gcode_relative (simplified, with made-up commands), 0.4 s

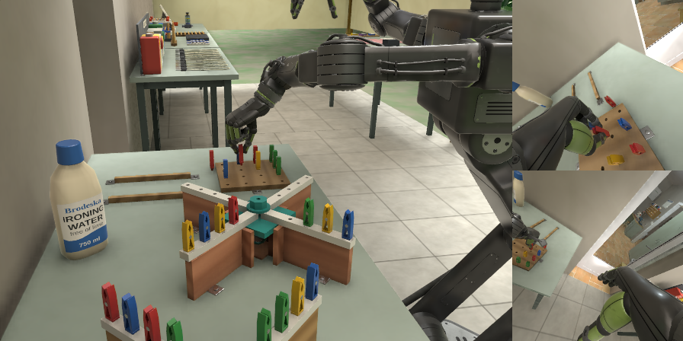R 353 -384 383, 0 0 -100, 100 0 0, 96, tips 15 -12 123, 21 106 124, 4 106 125, -13 107 122, -28 104 102. L 563 -56 71, 1 -1 -100, -97 -23 -1, 0, tips 15 -37 124, 16 -57 125, 7 -44 69, -10 -40 61, -21 -39 55. Base. Camera 506 1062 464, 1 -93 -38, -100 -2 0

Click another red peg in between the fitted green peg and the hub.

T1 G91 G1 X-0.1 Y1.1 Z0.3
T2 G91 G1 X-26.1 Y106.4 Z34.5 A0.0 B0.2 C10.3 S0.0
T2 M100 (middle) 0.1 -0.2 -3.6
T2 M100 (ring) 0.0 -0.1 -1.8
T2 M100 (little) -0.8 -1.0 -2.9
